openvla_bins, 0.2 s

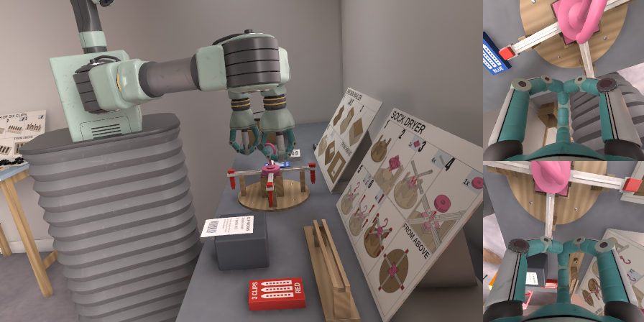R 107 1 887, 12 94 31, 88 4 -48, 0, tips 0 -9 131, 6 3 132, -7 3 132. L 18 -22 1044, 13 94 31, 4 31 -95, 0, tips 0 8 132, 7 -4 133, -6 -4 132. Base. Camera 431, -12 -94 -31

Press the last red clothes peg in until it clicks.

145 118 140 128 128 128 0 128 128 128 128 128 128 128 128 128 110 137 115 127 128 128 0 128 128 128 128 128 128 128 128 128 128 128 128
